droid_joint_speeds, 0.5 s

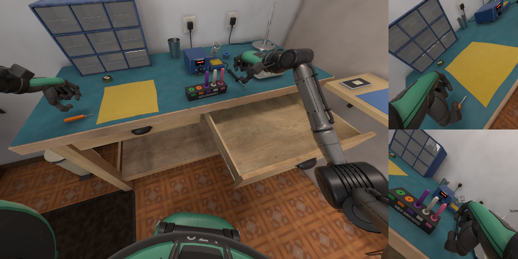R joints 49 24 -21 91 45 -60 -8, 673 -128 980, 36 22 -91, 78 46 42, 16, tips 18 25 107, 17 68 108, 6 43 74, -10 40 66, -21 39 59. L joints 8 55 29 103 64 -82 0, 474 487 953, 3 -11 -99, -100 -3 -3, 16, tips 17 -26 106, 17 -69 108, 6 -44 74, -9 -41 66, -21 -39 60. Torso joints 230. Base. Head 5 44. Camera 141 7 1274, 61 6 -79, 9 -100 -1

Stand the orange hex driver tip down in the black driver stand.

[0.00, 0.00, 0.00, 0.00, 0.00, 0.00, 0.00, 0.84, 0.000, 0.000, 0.000, 0.000, 0.000, 0.000, 0.000, 0.000, 0.000, 0.000, 0.000, 0.000, 0.000, 0.000, 0.000, -0.13, -0.19, 0.45, -0.25, -0.03, -0.02, 0.15, 0.83, 0.000, 0.000, 0.000, 0.000, 0.000, 0.000, 0.000, 0.000, 0.000, 0.000, 0.000, 0.000, 0.000, 0.000, 0.000, 0.000, 0.000, 0.000, 0.000, 0.00, 0.00]
